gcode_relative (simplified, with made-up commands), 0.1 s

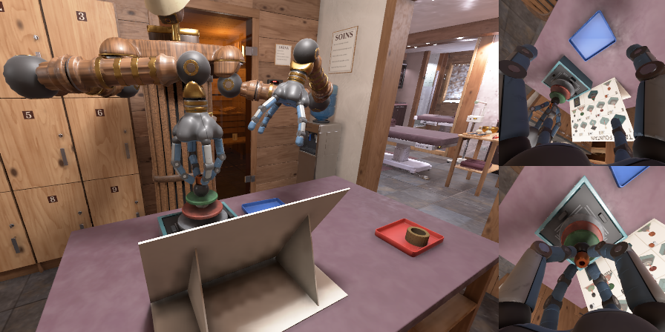R 665 -5 231, 0 0 -100, 98 20 0, 35, tips 0 -27 178, 28 0 178, 1 27 178, -27 0 178. L 579 278 319, 6 -34 -94, -15 93 -34, 195, tips 0 110 179, 110 0 179, 0 -110 179, -110 0 178. Base. Camera 1294 -85 469, -89 32 -32, 34 94 1

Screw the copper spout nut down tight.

T1 G91 G1 X-0.4 Y0.0 Z0.0 A0.0 B0.0 C10.0 S36.8
